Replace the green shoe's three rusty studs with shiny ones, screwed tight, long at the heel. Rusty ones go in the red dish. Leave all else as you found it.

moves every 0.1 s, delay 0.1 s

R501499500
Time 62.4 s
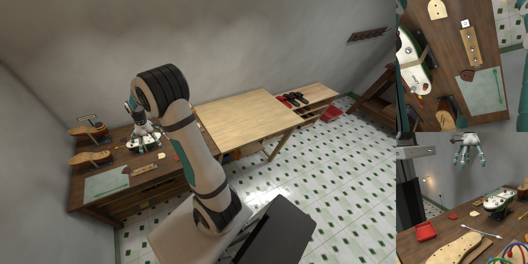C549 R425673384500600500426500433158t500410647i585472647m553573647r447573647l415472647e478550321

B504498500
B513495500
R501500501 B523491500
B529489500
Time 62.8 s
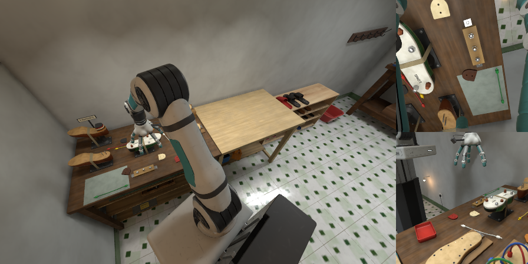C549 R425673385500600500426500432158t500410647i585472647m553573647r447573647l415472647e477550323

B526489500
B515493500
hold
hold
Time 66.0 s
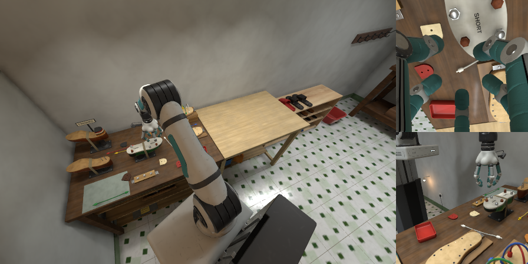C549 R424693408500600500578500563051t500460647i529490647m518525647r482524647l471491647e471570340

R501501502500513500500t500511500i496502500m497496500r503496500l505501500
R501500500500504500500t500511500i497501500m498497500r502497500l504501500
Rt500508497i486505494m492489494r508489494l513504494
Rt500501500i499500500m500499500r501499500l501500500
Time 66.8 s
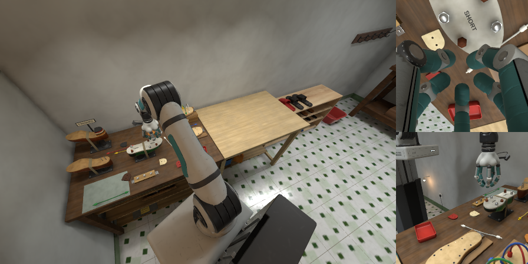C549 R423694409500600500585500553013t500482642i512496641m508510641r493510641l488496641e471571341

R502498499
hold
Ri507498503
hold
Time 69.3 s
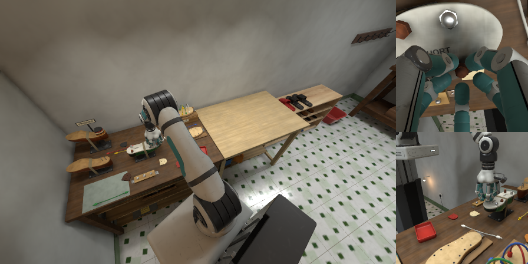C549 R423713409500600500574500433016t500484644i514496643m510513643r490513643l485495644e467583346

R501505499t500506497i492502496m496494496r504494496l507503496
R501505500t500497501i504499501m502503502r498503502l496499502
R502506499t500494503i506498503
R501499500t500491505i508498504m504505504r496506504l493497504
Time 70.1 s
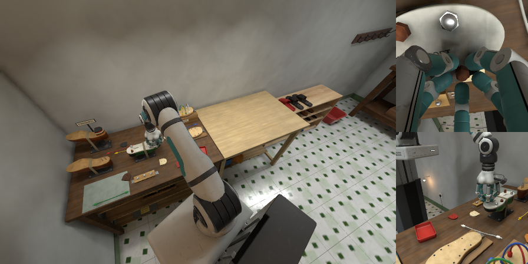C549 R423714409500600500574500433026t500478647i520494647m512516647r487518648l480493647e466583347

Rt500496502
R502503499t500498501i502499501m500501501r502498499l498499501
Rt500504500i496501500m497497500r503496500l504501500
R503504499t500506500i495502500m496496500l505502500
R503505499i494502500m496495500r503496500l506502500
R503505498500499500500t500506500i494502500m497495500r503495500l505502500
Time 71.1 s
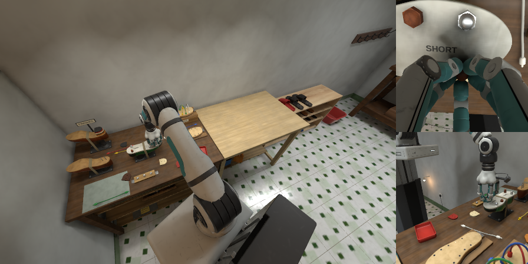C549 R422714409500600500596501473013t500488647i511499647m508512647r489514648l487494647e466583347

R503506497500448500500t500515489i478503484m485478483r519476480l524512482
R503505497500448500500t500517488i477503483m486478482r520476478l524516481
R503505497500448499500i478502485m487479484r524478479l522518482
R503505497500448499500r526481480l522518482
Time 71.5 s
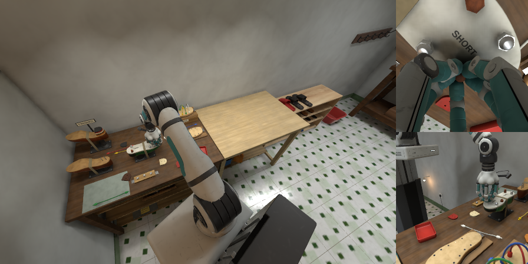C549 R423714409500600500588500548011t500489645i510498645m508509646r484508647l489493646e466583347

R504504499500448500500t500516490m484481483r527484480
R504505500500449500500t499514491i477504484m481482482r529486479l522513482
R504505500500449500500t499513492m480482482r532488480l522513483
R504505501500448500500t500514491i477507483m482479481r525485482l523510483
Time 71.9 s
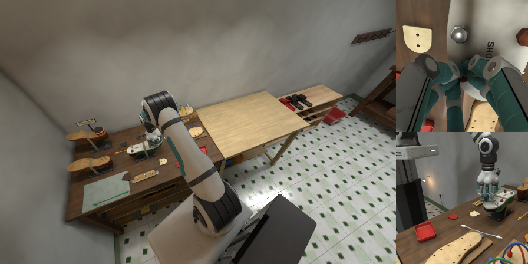C549 R423714409500600500529500596008t500491644i510498645m509509646r487505645l490494645e466583347

R504505501500448500500r519484484l522510484
R503505501500448500500
R503505501500449500500m483479482r518485485l522512483
R503505502500449500500
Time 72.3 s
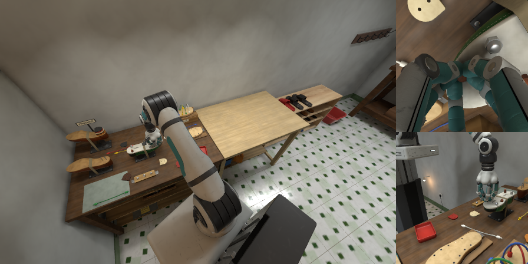C549 R423714409500600500453500588008t500491644i510498645m509509646r486504645l490494645e466583347

R503505502500448500500r518485485
R502505502500448500500
R502505502501449500500i477506483
R501505502501449500500m484479481r517484485
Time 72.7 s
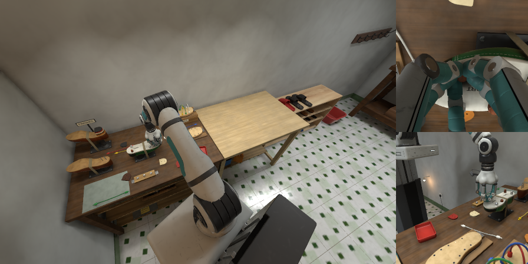C549 R423714409500600500405500530008t500491644i510498645m509509646r486504645l490494645e466583347

R501505502500448500500
R501505501500448500500l522513482
R500505501500449500500r516484485
R500505501500449500500
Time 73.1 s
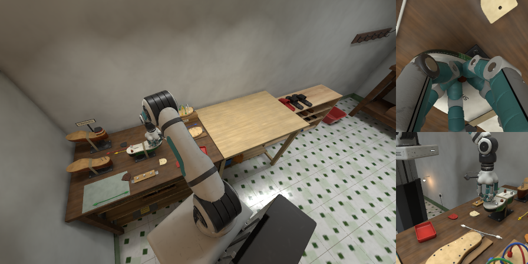C549 R423714409500600500411500454008t500491644i510498645m509509646r486504645l490494645e466583347

R500505500500449501500r522486484
R500505500500449501500i477505483m485478482
R500505499500448500500
R500506498500448500500
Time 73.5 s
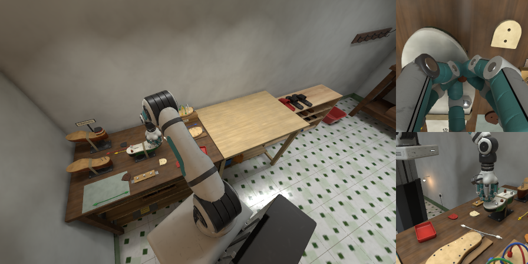C549 R423714409500600500469500405008t500491644i510498645m509509646r487505645l490494645e466583347

R500506498500449500500m484479482r521485483
R501506498500450500500l522513483
R501506497500466500500
R501506497500487500500r520484483
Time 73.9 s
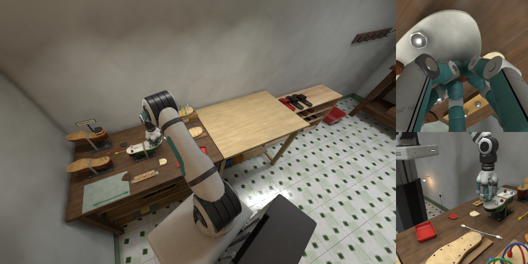C549 R423714409500600500534500406008t500491644i510498645m509509646r487505645l490494645e466583347

Rl522514482
hold
Rt500512492i480504486m486481485r516485486l520511486
R502505497t500505497i491502495m494492495r508494495l509505495
R502504497t500499500i500500501m500500501r501500500l501500500
Ri501500500m501500500r500501500l500500499
R501503497499502500500m500500499l500500499
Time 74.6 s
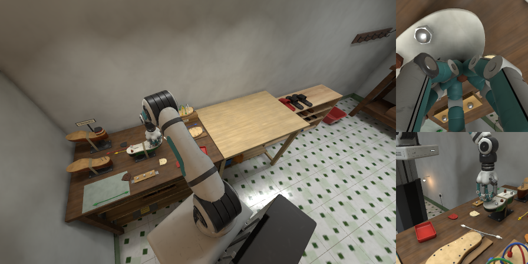C549 R423714409499600500536501407012t500488645i511497646m510510647r485506646l488493646e466583347

R501502497499518500500t500500499i500500499m501501499r501500499l500501499
R501502497500538500500t500499499i501500499m501502500r500501499l499500499
R501502498500548500500t500498499i502500499m501503500r499501499l499500499
R502501498499551500500i502501499m501503500r499501500
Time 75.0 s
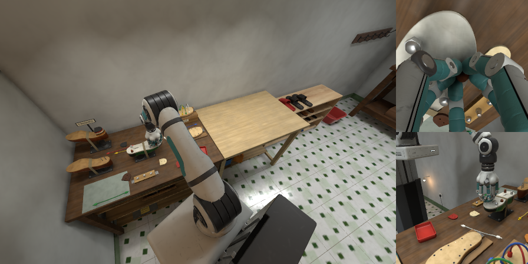C549 R423714409499600500490500401015t500487644i513495645m512511646r485507645l487492645e467583347

R502501498499551500500t500499500i502502499r499501500
R501500499500551500500t500499500m500501500r499501500
R501500499500551499500r498501500
R501500499500551500500m498499499
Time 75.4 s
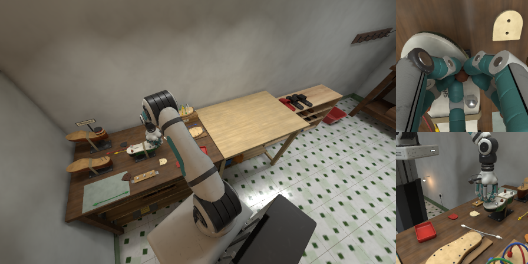C549 R423714408500600500422500437019t500485644i515497644m515513647r484508645l486493645e466583347

R500500500500551500500t500501500i499500501
R500500501500551500500
R500500501500551500500t500501500m491502499
R500500501500551501500m488504500r498499501l501499501
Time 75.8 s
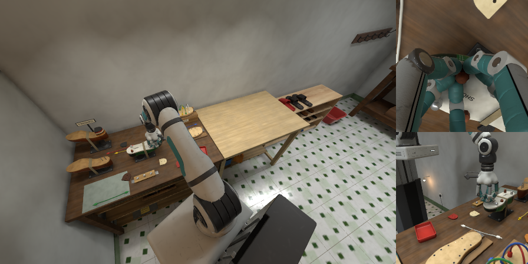C549 R423714408500600500400500509021t500486644i514495645m522506645r484510645l486493645e466583347

R499500502500551501500i500501500m486507500r499498501
R500501502500551500500m490505500
R501501500500551500500m496503500r500499500
R502501499500551500500t500501500l499500500
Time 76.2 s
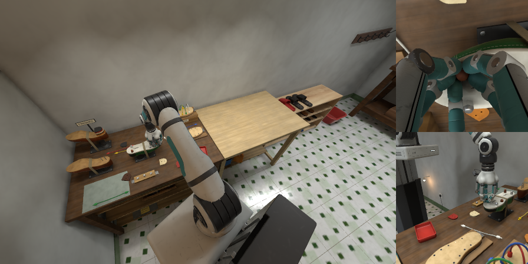C549 R423714409500600500436500577016t500486644i514495646m508514646r484508645l487493646e467583347

R502501499500551500500i500502499
R502501500500551500500
R501501500500551500500i500503499m500501501
R502501500500551500500i499503499m501501501r500501500
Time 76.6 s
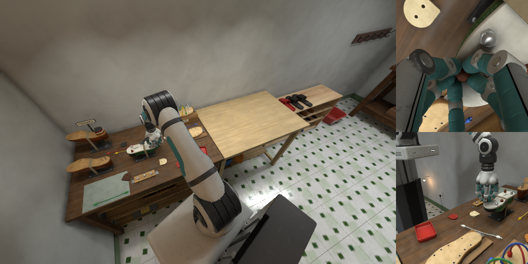C549 R423714409500600500508500600016t500486645i515495645m507514645r484508645l486493645e466583347

R502501500500551500500i499503499m502501501
R502501500500551500500t500502499m503501501
R502501500500550500500i498502499m503501501
R502501500499550501500
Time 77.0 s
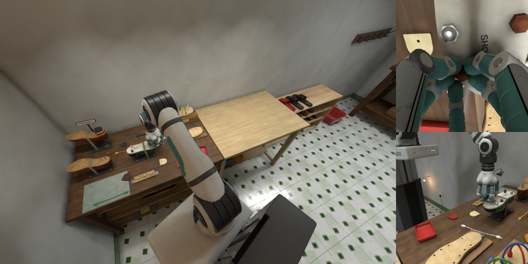C549 R423714409500600500576500565016t500486645i515497645m510512645r484508645l485493646e466583347

R502501499500551501500i498501499m502502501
R502501499500551500500t500502499m502503502r500499500l503499499
R502501500500551500500i497501499l506498498
R501501500500551500500l508498497
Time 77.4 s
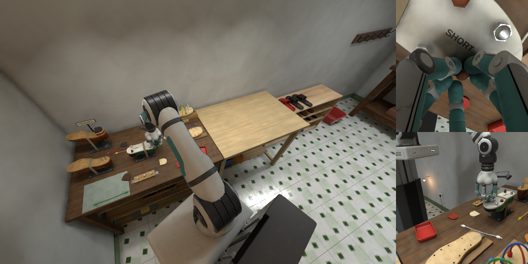C549 R423714409500600500600500493017t500485645i516496645m512511645r484510646l479498648e466583347

R501501500500551500500t500503498l510493496
R500501501500549500500t500499500i500500501m498504502r506503500l509493498
R500501501500532501500t500498501i501499501m496500501r507499500l511492499
Rt500498501i502499501m496499501l511490500
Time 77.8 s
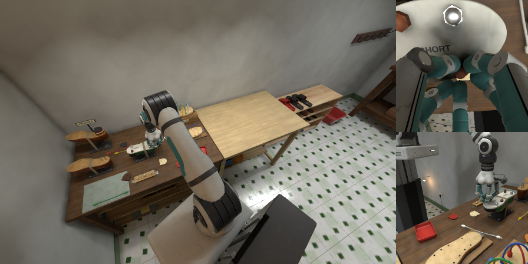C549 R423714408500600500576500435018t500482646i515495646m511512646r490514647l478507647e466583347

R500502502m496498501r503496500l511489500
R500503503500498500500m496497500r502495500l512489499
R500503503501480500500m496497500r502495500l513490499
R500503502501460501500m499500500r502495500l514490499
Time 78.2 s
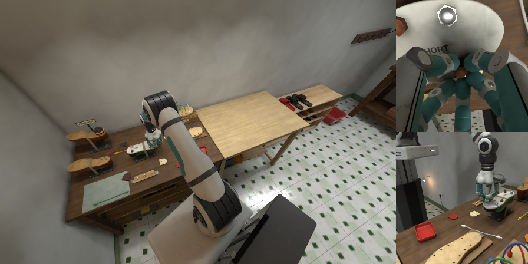C549 R423714409501600500582499443012t500481646i517495646m506510647r493510647l480506649e466583347

R500503502500451501500m501500500r504494500l514492498
R499503502500449501500r505493501l516495500
R499503502501448501500t500503499i496501498m499494498r505493497l514499495
R500504502501448501500t500507497i491502495m495489494r507490490l517500489
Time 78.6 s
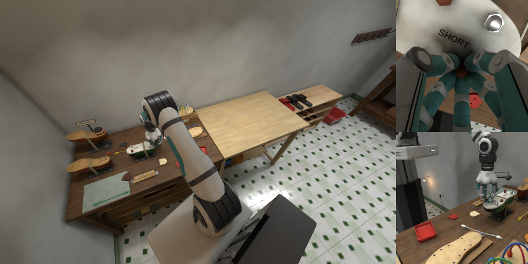C549 R423714409500600499599500515012t500482646i517495647m507512647r494508651l486498653e466583347

R500505502501448501500t500510495i486504492m491485490r510486486l521504484
R499504502501448501500t500507496r511488488l519505486
R499503501501448500500i486501493m495487492r515490489l517509488
R499502500501448500500i486499494r518492490l515512489
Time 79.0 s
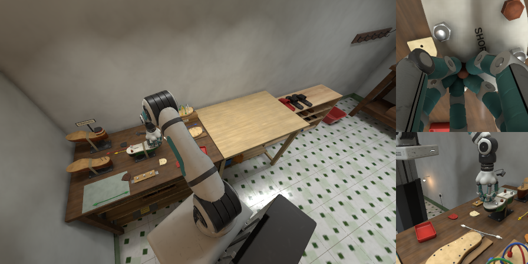C549 R423714409500600500560500580010t500485645i517499645m503511646r487503648l491492648e466583347

R499502500500448501500i486498494m497485493r521495490l512515491
R500502500500447501500i486497494r524498490l513510491
R500502500501447501500i485495493m499484493l514510490
R499502500501447501500i484496493r525501492
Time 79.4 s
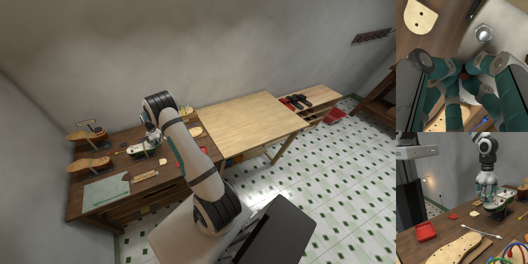C549 R423714409500600500487500599011t500485644i516498645m500513646r487501646l492491647e466583347

R499503500500447500500i487501493m498484492r516494492
R499502499500447500500r510492492l515513489
R500502498501447501500r513493492
R500502499501447501500i488500494
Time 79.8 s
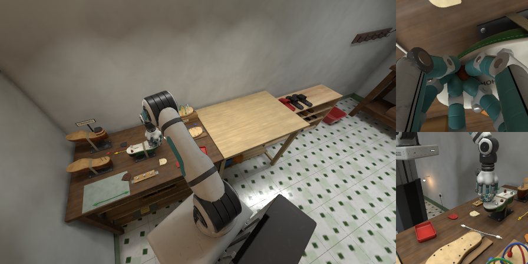C549 R423714409500600500421500561013t500483645i514500644m496514645r488500645l491486648e466583347

R500502500501447501500
R500502501501463501500t500507497i493497497m506486496r514498495l511517492
R499502502501484501500t500506498i498495500m510488499r513501497l508517494
R499500500500508500500m511487499
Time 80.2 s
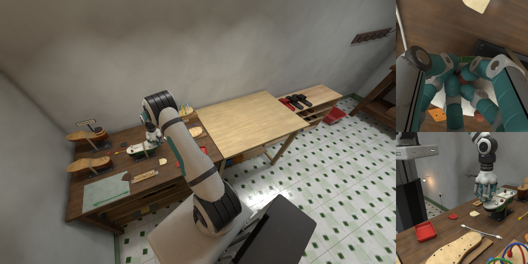C549 R424714409500600499401500516017t500480646i508498642m491516643r489498644l492484648e466583347

R499501500500511500500r511503498l507517494
Rt500506497i499500500m509486498r510502498l508517493
Rm508486498
Rt500505497i499500500m508487498r508503499l507517494
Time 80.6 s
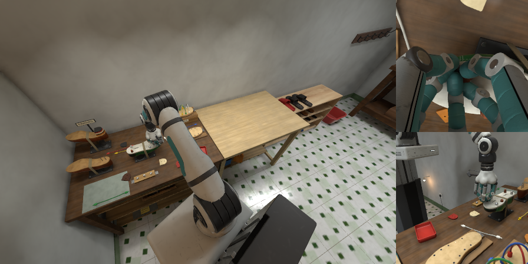C549 R424714408501600499404501528013t500481646i509497643m493515644r492497643l491485648e466583347

Rt500502499i503499502m511490501r506506502l503516497
hold
R497502499t500501499i503499502m507494501r501504502l503511497
R496503498501499501500t500500499i504499501m508497501r498508502l498507498
R497503496t500497501i505500502m509503502r495513503l492505499
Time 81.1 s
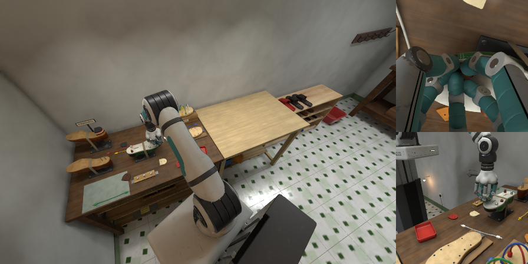C549 R423714409500600500404500527010t500482645i512494645m497513645r492498643l489488648e466582346

R496503497i506500502m510506502r495514503l491504499
R497503498500511501500m511506503r496514504l492504500
R499501498500532501500t500500501m512501501r499511502l494505500
R501501498499545500500t500501500m506500501r501505501l496504501
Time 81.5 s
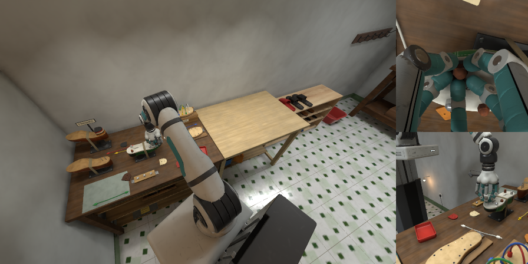C549 R422714409499600501409499541022t500479646i516494646m506517646r487512646l482493646e466583346

R501501499499550500500i502500501m505499501r503504501l498502501
R501501499500551500500m500499501l501499501
R502501499500551500500m500499500
R502501499499551501500i502501500l502497500
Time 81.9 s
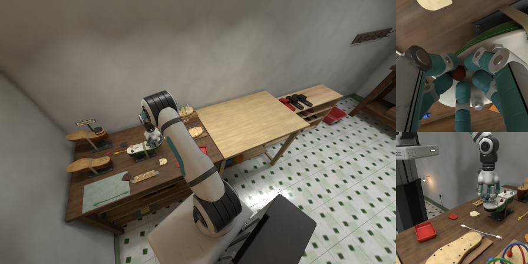C549 R422714409500600501462499593023t500480646i518494647m512515647r490517647l480497647e466583346

R502501499499551501500m499500500r499500500l502497500
R502501499500550500500r498499500l502497500
R501501498500550500500t500501500i499500500r497499500
R501501498499551500500m500501500
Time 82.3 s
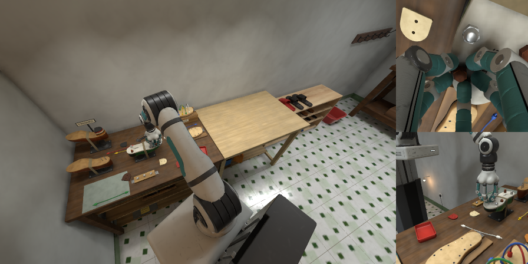C549 R422714409500600501538500593021t500480646i519495646m511514646r491516646l482494647e466583346

R501501499499551500500l500501500
R502501500500551501500r498500501l499501500
R502501499500551501500i501500501m500502501
R501501499499551500500
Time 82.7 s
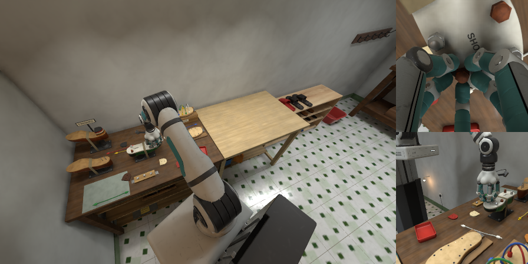C549 R422714409499600501592501539021t500481646i517494646m511514646r490516646l481495647e466583346

R501501499499551500500r497500501l503498499
R501501500500551500500r500499500l504497499
R500501500500551500500m500502501r501500500l506496499
R499501500500546501500t500501501i499502501m499500501r503498500l508492499
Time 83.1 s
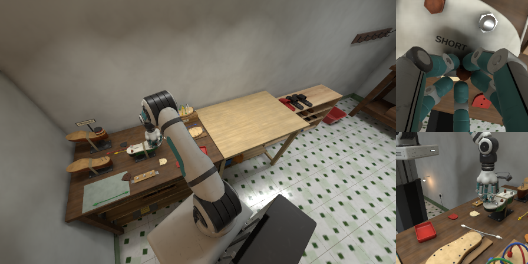C549 R423714408500600500593500463021t500481646i516493646m511514646r488515647l477503647e466583347

R499501501500527501500t500504500i496503500m497497500r504496499l511491499
Rt500504500i501502500r504495499l511489500
R499502502t500505500m497496500r503495500l512488500
R499503501501495501500t500499500m499500500r502495500l513488500
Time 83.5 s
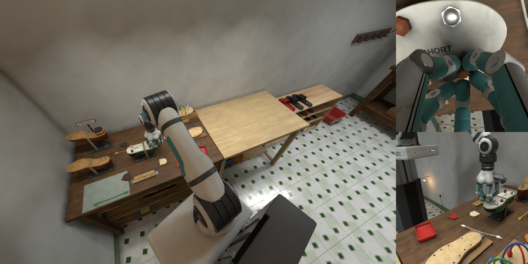C549 R422714408500600500576500435015t500484647i516493647m510513647r493513647l478509647e466583347

R499503502501476501500t500499500r502495500l513488500
R499503502501458500500r499498500l514489499
R499503502501450500500l516492500
R499503502501448501500t500503499i497500499m499496499r502497498l516495498
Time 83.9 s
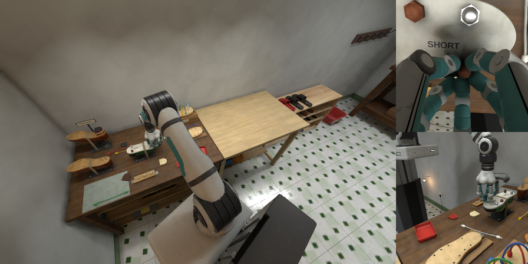C549 R422714408500600500596500472014t500484647i518495647m508514647r493510648l482503650e466583347

R500503502501448501500t500506497i491502496m497491496r506491495l517497491
R500503503501448501500t500509495i487504493m494486492r509487491l521501485
R499503504501448501500t500508495i487504492m494485491r510487490l520503485
R498503503501448501500
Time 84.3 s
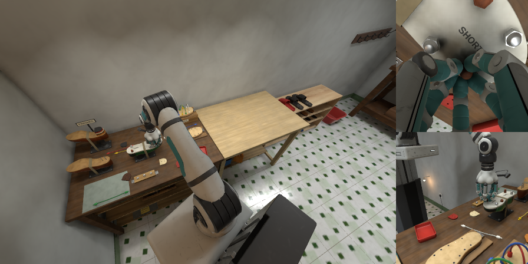C549 R422714408500600499588501548010t500488644i516495646m505515646r490506647l488495649e466583347

R498502503501448501500r514491491
R498502502502448501500i489503495m498485493r516493492l515509490
R498501502502448501500i490502495r518496493
R497501502501447501500i490501495m501484494r519499494
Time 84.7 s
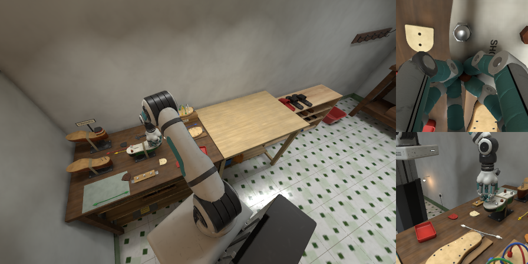C549 R423714408500600500529500596010t500489644i514497645m501515645r488502645l493491647e466583347

R497501502501447501500t500506497r515495493
R497501501501448501500m502484494
R497501501501448501500
R497501500501447501500
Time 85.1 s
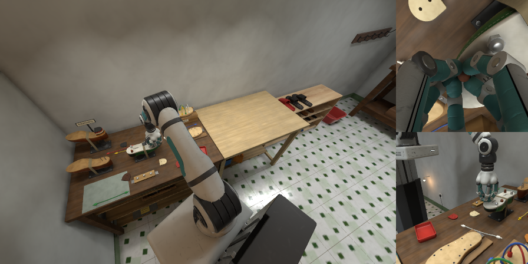C549 R423714408500600500454500589010t500488645i513496644m501515645r487501645l491489648e466583347

R497501500501447501500i492502496m503484494l515515489
R497501500501448500500l515518489
R497501500501447501500i492503495m500486494l515517489
R496501502501446501500i494503496
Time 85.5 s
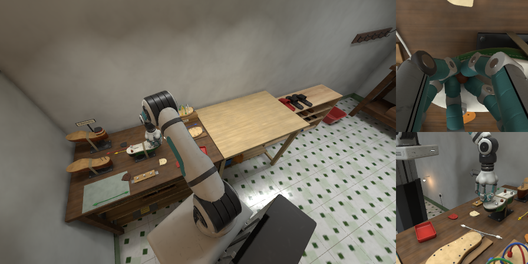C549 R423714408501600499405501532014t500485646i509496643m501515645r485499645l491484648e466583347

R496501503502451502500l514520489
R494503504502470502500
R502503498499515499500t500503499i502499502m502492498r513503498l512514492
Rt500502499i503500502m502494498r511505499l510513493
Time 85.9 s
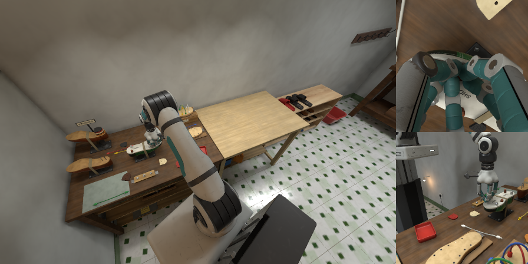C549 R422713409500600500401500484008t500488645i507497641m503511644r488497643l489487648e466583347

Rt500501499m501494498
R502504496499499500500r512503498l510512493
Ri502499502
Rm500495498r509502498l509510493
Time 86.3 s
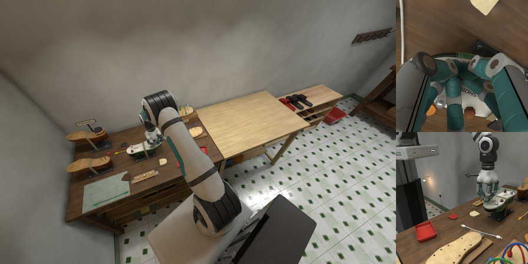C549 R423713408501600499400501500008t500489644i508498641m504512645r488499644l489489648e466582346

R501505497500500500500t500498501i505498504m503498500r506506501l504508496
R501505497501500501500t500494502i508497505m505502501r502511502l497506498
R500506497t500493502i509496505m506503502r500514503l494505498
R500506498499509500500i511496506m507504503r500515503
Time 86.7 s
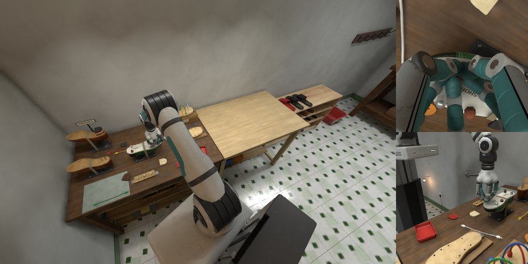C549 R423713408500600500400500501011t500485645i508498641m506512644r487503644l486490648e466582346

R500506498499530499500i513495507m506503502r500514503
R501505498500545499500i515496508m502502501r501510502l498502500
R501505498500550500500i517496509m500501500r502503500
R502505498500551500500i519496510m499500500r502499500
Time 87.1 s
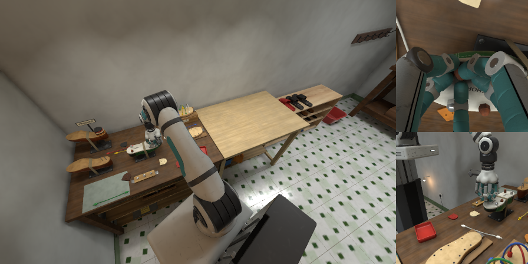C549 R423713409500600500412500548023t500481646i508496641m512515647r488518647l483494646e466583347

R502505498500551500500i521495511r501497500
R502505497500551500500i523495511
R502506497499551499500i524494511
R501506498499550499500i526494511
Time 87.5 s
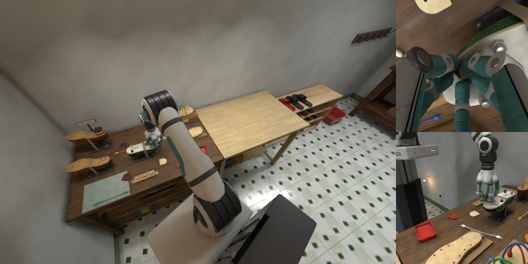C549 R423713409500600500472500596022t500481646i510497642m511515647r489515647l482495646e466582347

R501506498500550499500i527492512
R502507497500551500500i528492512
R501507497500551500500i529491512
R502504498500551499500i510498504
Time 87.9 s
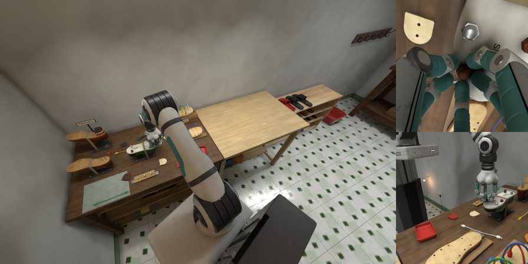C549 R423714408499600499548501588021t500481646i521491649m511515647r489515647l482495646e466582347

R502505500500551499500i509501503
R502505501500551499500i508503502
R503505500499551499500i508504502
R503504499499551499500i507504502
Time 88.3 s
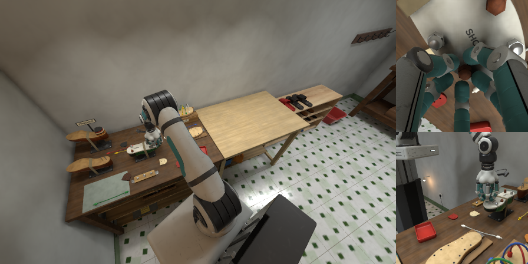C549 R423714408499600500596501529021t500481646i519488648m511515647r489515647l482495646e466582347

R504504499499551499500i507505502
R504504499499551499500
R504503499499551499500i508510502m499499499r501499499
R503503499499537499500t500503500i498506500m497496499r503496499l503501500
